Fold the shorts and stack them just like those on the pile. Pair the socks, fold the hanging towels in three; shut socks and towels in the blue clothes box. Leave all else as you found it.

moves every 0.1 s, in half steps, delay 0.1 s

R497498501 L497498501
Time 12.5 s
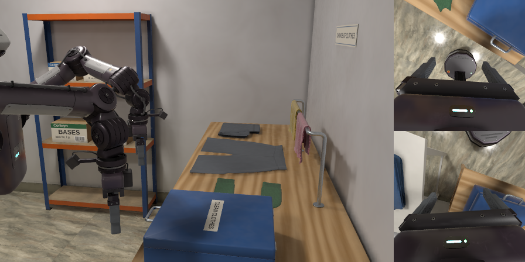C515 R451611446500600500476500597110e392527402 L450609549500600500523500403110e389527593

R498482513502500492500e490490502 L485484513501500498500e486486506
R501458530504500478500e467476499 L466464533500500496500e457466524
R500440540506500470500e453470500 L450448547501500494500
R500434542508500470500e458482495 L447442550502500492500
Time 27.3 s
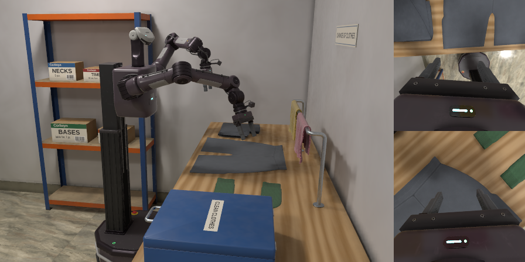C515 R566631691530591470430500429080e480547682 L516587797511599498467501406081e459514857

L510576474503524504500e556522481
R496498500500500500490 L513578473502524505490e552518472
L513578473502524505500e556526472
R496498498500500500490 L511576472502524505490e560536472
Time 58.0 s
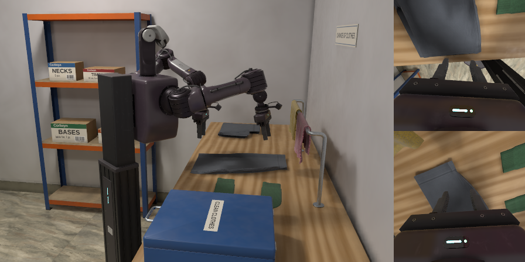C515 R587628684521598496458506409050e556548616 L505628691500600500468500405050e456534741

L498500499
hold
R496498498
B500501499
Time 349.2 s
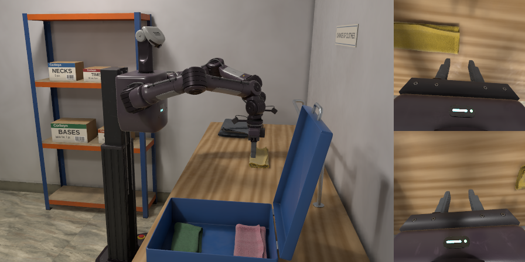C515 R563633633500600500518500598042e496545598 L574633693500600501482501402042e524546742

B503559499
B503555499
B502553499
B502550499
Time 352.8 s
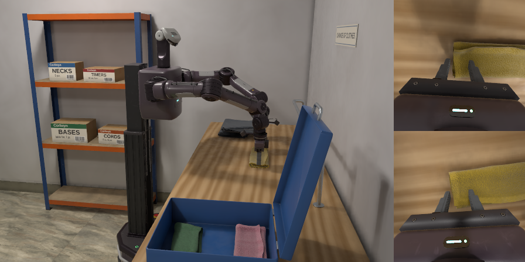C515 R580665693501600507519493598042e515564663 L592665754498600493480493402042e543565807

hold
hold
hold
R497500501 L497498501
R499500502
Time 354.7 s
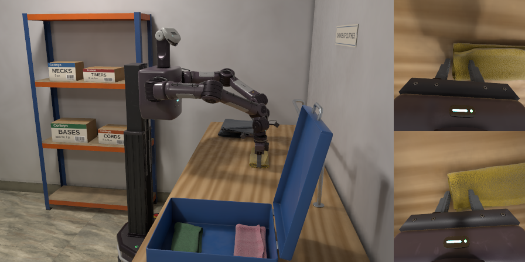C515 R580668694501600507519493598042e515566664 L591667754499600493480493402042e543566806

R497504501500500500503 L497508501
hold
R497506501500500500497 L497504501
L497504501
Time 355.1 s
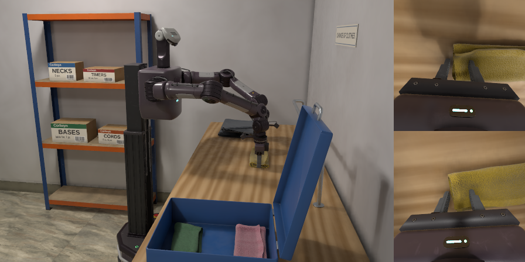C515 R580669694502600507519493598045e515567664 L591669754499600493480493402042e543567806

hold
R496506498 L497506501
R496506500497502501497 L498506499500500500496
R496506503 L496506498
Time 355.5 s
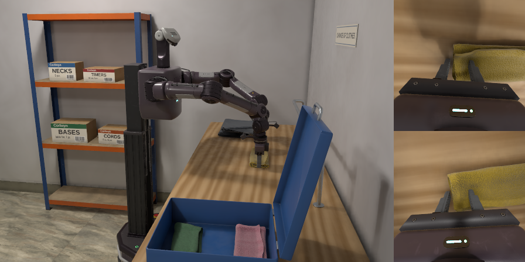C515 R580669694502600508519492598039e515567664 L591669754499600493480493402042e543568806

R496508503499500502494 L495506496502500501491
R497508505 L496506494
R496508503497500501494 L496506498503500499494
R497508505 L497506496
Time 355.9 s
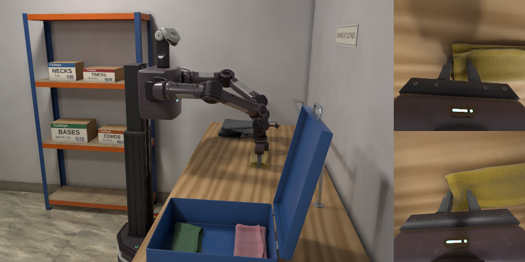C515 R580669695502600508519492598028e516567665 L591669752498600492480492402028e543568805

R496508503497500501494 L496508498502500501494
R496508505 L497506496
R496508503499500502494 L496506498503500499494
L496506498
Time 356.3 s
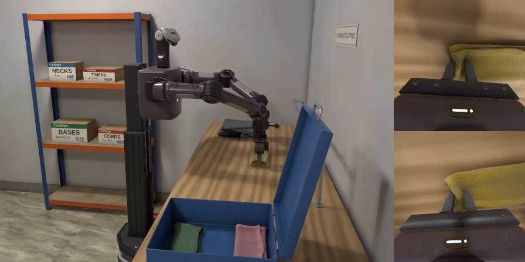C515 R581669697502600507519492598018e516567666 L591669751498600492480492402018e543568804

R496510503497500501491 L496508498500498500491
R496510505498500499491 L497506496500500500491
R496510503500500500494 L497506501502500501494
R496510503499500502494 L496508500502500501494
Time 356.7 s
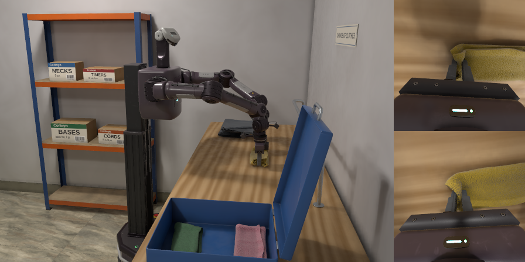C515 R581669697502600507519493598011e516567666 L591668750499600492480492402010e543568804

R495508502499500502494 L497508501502500501495
L497508501500500500495
R494510499 L497508501500500500495
hold
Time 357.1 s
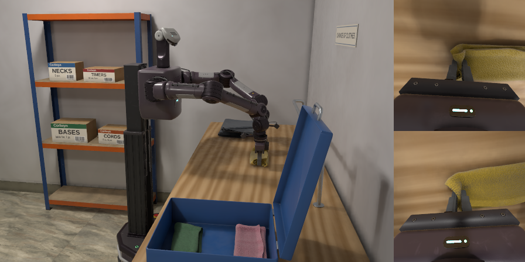C515 R581668698502600507519493598009e516567666 L591668750499600493481492402010e543568803

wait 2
R495502502 L497500501
R495494502 L498492499
R492488503498502504500 L496486498501500498500
R492482503 L496480498
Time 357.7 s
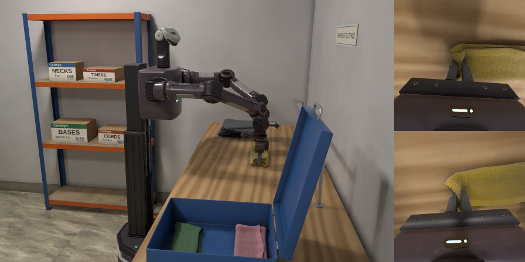C515 R581668698502600507519493598008e516567666 L591668750498600493480493402009e543568803

R489474504 L494472499
R489466504501500498500 L489466499
R490464502 L487464500
R488466501 L488466501498500499500
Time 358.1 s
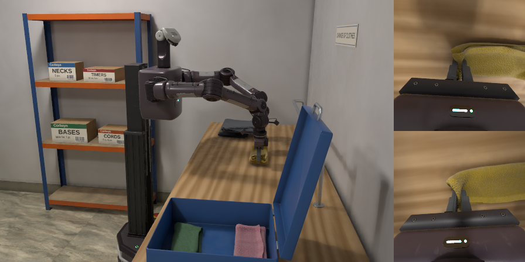C515 R580663699501600507520493598008e515564665 L590662750499600493480493402009e543564805

R490466502 L490468502
R489466504501500498500 L490466502
R489466504 L488466501498500499500
R488466501e494480495 L487464500
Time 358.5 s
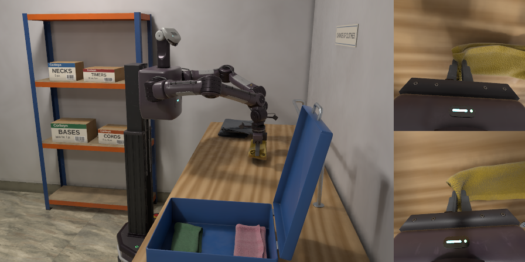C515 R578655699502600507520493598008e514560662 L588655750500600492480492402009e542561809

R481456502501500498500e488474488 L479456501499500497500e496474513
R474446503502500496500e482472478 L473446500499500497500e493468519
R470442503e480472477 L470442503499500497500e491470522
R470442503502500496500e481474480 L470444503499500497500e491474522
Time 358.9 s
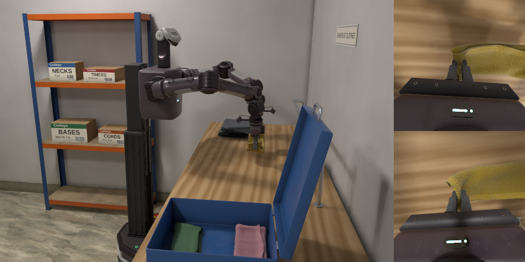C515 R574646700504600508520492598008e510554657 L584646750502600491480492402009e541555814

R471442504e480474481 L471444504496500498500e490476522
R471444504499502497500 L471444504496500498500
R471444504500502496500 L470444503499498497500
R472446502 L472446502499498497500e488468512
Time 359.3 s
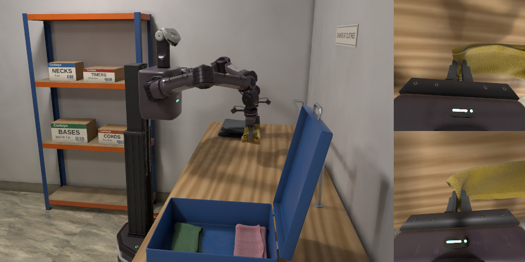C515 R568633700506599508520491598008e505547652 L578633750504599489480490402009e538549820

R481466502 L482466500
hold
hold
hold
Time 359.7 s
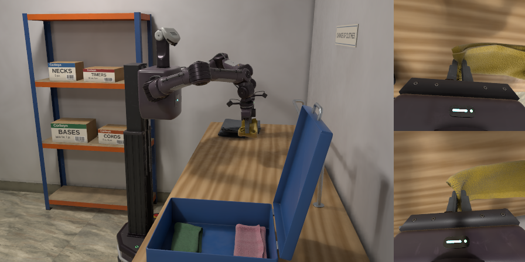C515 R564626700508599508520490597008e502544649 L574626750505599489481490402009e536544822

hold
hold
R496496500
R496496500 L497498501
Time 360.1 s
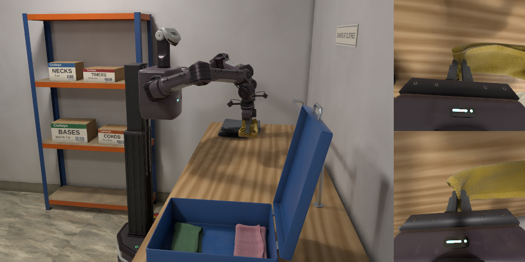C515 R565626701508599508520491597008e502544649 L575626751505599489481490402009e536544822

hold
hold
hold
B500497500
B500493500
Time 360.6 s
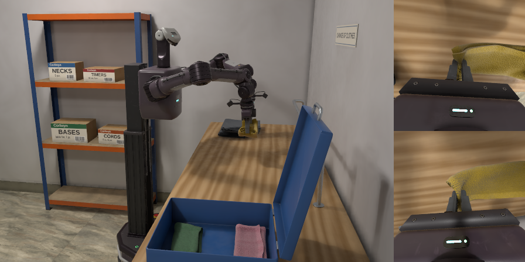C515 R565626700508599508520490597008e502544649 L575626751505599489481490402009e536544822

B499488500
B499484500
B499479500
R497498496501500498500 B499474500
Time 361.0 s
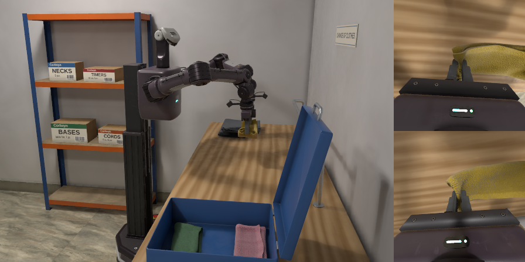C515 R564626696508599508520491597008e501544645 L574626746505599489481490402009e535544818

B498470500
B498466501
B498461501
B498457500
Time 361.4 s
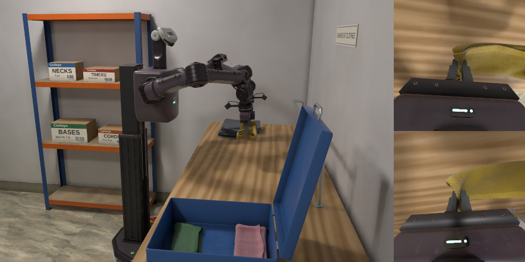C515 R560626684508599508520490598008e497544632 L571626734505599489481490402009e532544805

B498454500
B498451500
B498447501
B497444501
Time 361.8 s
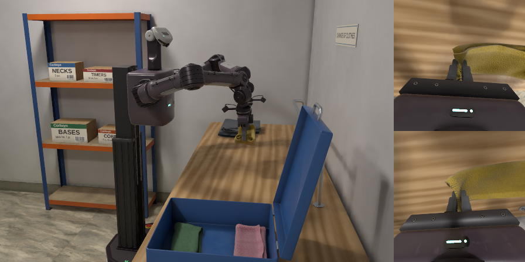C515 R556626664508599508520490598008e493544612 L566626714505599489481490402009e527544786

B497442500
B497439500
B497437501
B497435501
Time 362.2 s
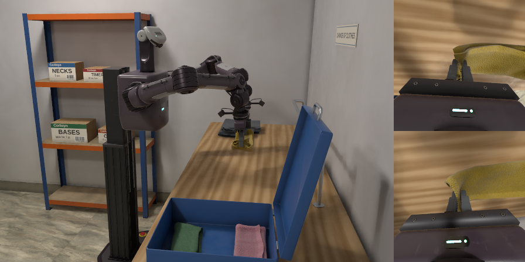C515 R550626639508599508520490598008e487544587 L560626689505599489481490402009e521544761

B497433500
B497432500
B497431501
B497431501
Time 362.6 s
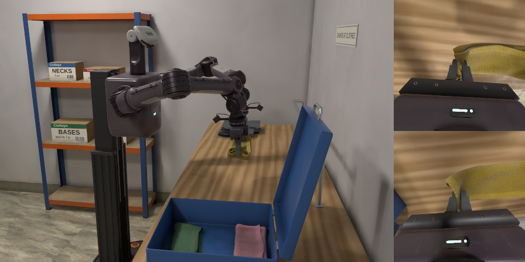C515 R543626611508599508520490598008e480544559 L553626661505599489481490402009e514544732

B496431501
B496431500
B497430500
B497432501
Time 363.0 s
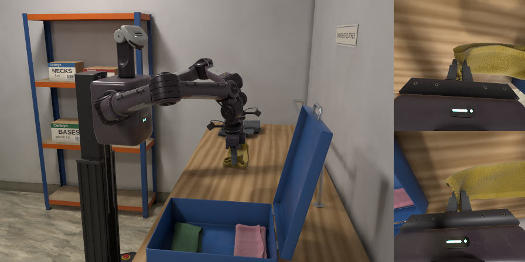C515 R536626581508599508519490598008e473544529 L546626631505599489482490402009e506544703

B497433501
B497434501
B497435500
B497438500
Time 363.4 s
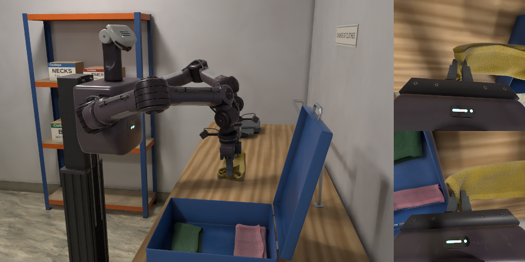C515 R529626552508599508519490598008e467544500 L539626602505599489482490402009e499544674

B497441500
B497443501
B497445501
B498448501
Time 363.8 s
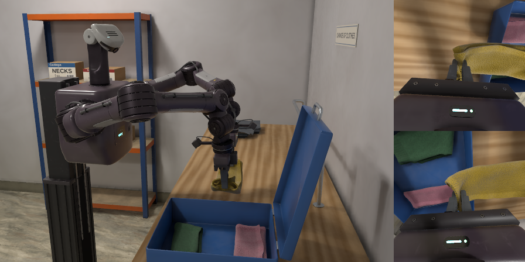C515 R523626526508599508519490598008e460544474 L533626576505599489482490402009e493544648

B498452500
B498456500
B498460500
B498464501
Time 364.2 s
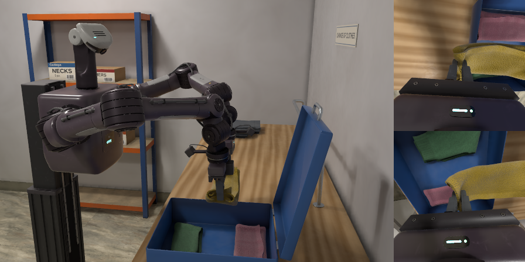C515 R518626505508599509519490598008e456544453 L528626555505599489482490402009e488544627

B498468501
B498472500
B499476500
B499481500
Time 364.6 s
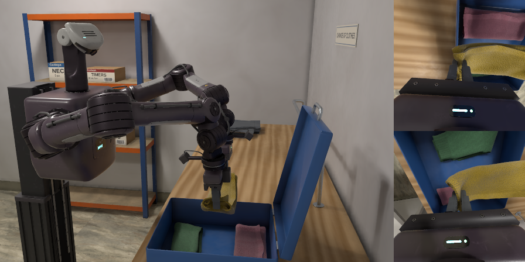C515 R515626491508599508519490598008e452544439 L524626541505599489482490402009e485544613

B500486500
B500491500
B500495500
hold
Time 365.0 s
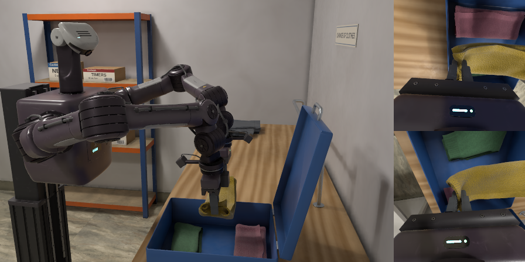C515 R514626484508599509519490598008e451544433 L523626535505599489482490402009e483544606

hold
hold
hold
hold
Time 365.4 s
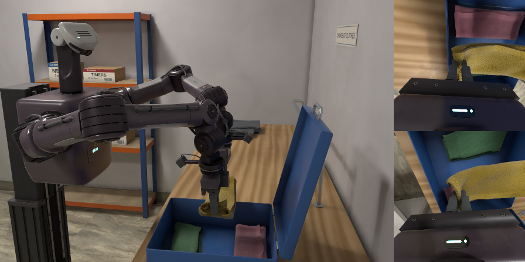C515 R513626484508599508519490598008e451544432 L523626535505599489482490402009e483544606

R498510490500498500500 L497508492
R499520484 L495520487502498501500
R499524479499498502500 L494524484502496501500
R500524478499496502500 L495524482
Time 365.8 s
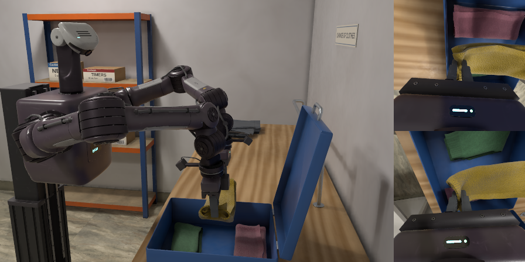C515 R514628483508599508518490598008e451545431 L523628533505599490483491402009e484545604

R499524479 L495522482500498500500
R498524481500496500500 L494524486502498501500
R499528488497498501500 L495528491502498501500
R501534494497498501500 L497534496502498501500
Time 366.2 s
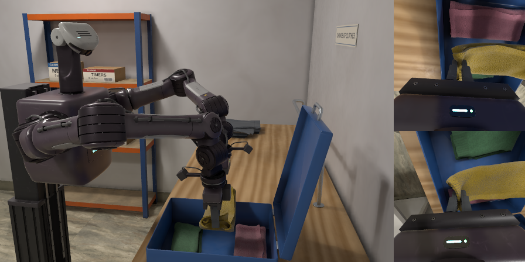C515 R514634478507599508515491598008e451548430 L522634529504599491484492402009e486548600

R501536498497498501500 L500538500502498501500
R501536498497498501500 L500536500504498502500
R501536498497498501500 L498536499
R499534497497500501500e516512517 L498534499503498499500e506512478
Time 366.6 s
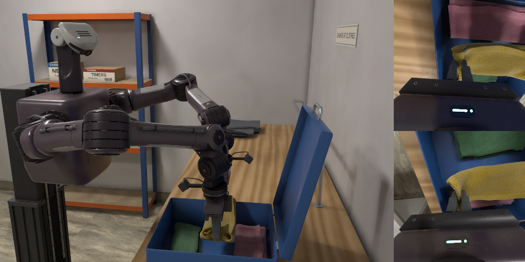C515 R515642477505600506514493599008e453552431 L522642528503600493486493401009e487552597

R498532499496500503500 L497532501504498500500
R497530501 L498528504
R497530501497500501500 L498530504504500502500
R496528498495500502500 L496530503
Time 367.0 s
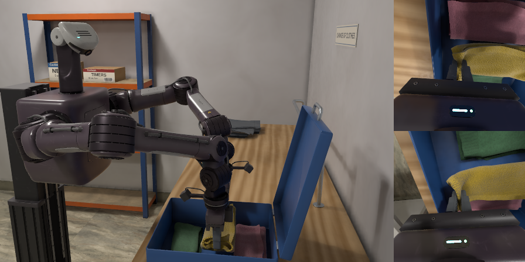C515 R515650476504600504514495599008e455554433 L522649528503600495486496401009e488555594

R496528498 L497528501504500500500
R496528500497500501500 L496528503
R496522500497500501500 L495522502
R496516500 L494514504502500501500
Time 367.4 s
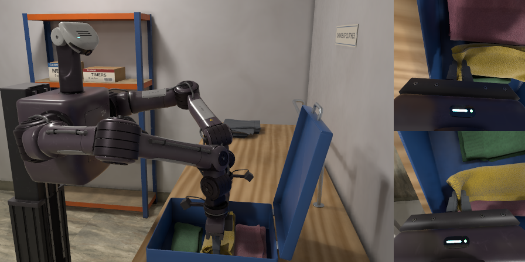C515 R515656476502600502514498599008e457558435 L522656528502600498486498401009e489559591

R493512501499498502500 L494512504
R493512501 L494514504502500501500
R494512499497500501500 L494512504502500501500
R494512499 L495512502502500501500
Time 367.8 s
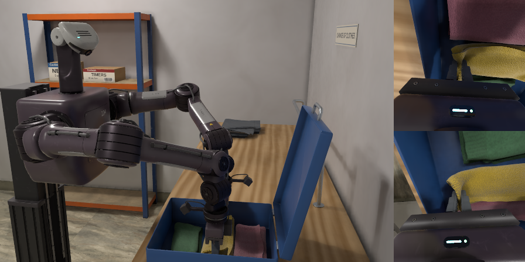C515 R514660476501600501514499599008e458560435 L521660529501600499486499401009e490561591

R493512501499500502500 L495512502
R494512499499500502500 L494512504502500501500
hold
R497500501
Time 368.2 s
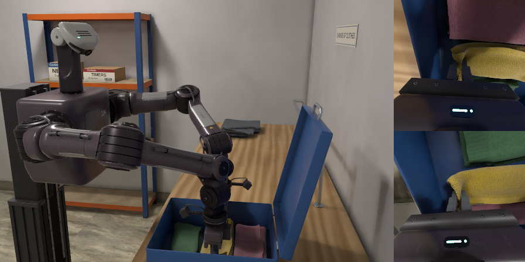C515 R513663476500600500514500599008e458561436 L520663529500600500486500401009e490562590

hold
hold
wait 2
R500498500 L499500502
hold
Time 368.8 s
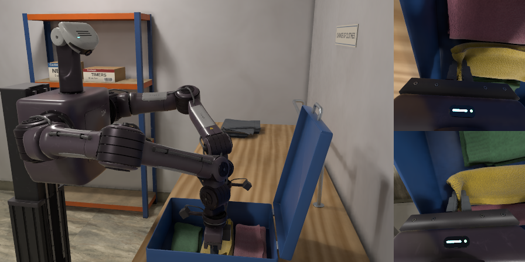C515 R513663476500600500514500599008e458561436 L520663529500600500486500401009e490562590

L499498502
L499498502
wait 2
R497498501498500499508 L496498503502500501510
R497498501497500501519 L496498503503500499517
R496498498 L497498505
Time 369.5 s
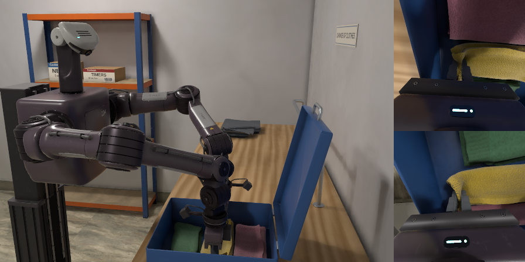C515 R513663476500600500514500599008e459561436 L520663529500600500486500401009e490562590

R496498498500500500526 L497498505500498500527
R497498496 L499498506
R497498492500500500503e501496503 L498500508500500500507
R496498489 L499500511
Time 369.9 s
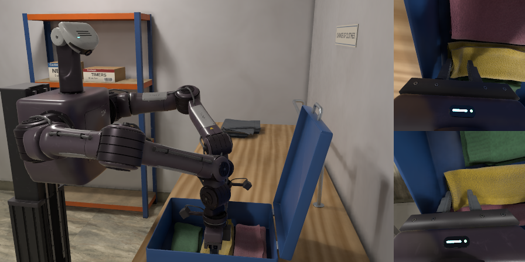C515 R513663475500600500514500599036e458561436 L521663530500600500487500401036e490562590

R495498491 L500498513e499494502
R495500491 L498498513
R497498492 L497498510
R498496495 L499496506
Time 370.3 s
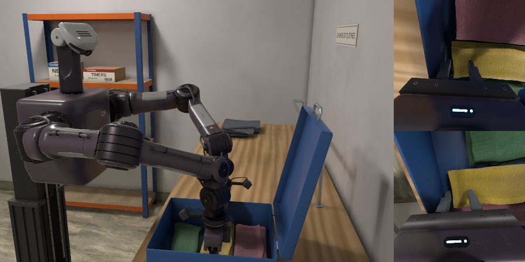C515 R512663473500600500514500599040e458560435 L521663532500600501486501401039e490561592

R497494496 L500494504
R496486498 L499486502
R497478501 L497478501
R499468502 L497468501
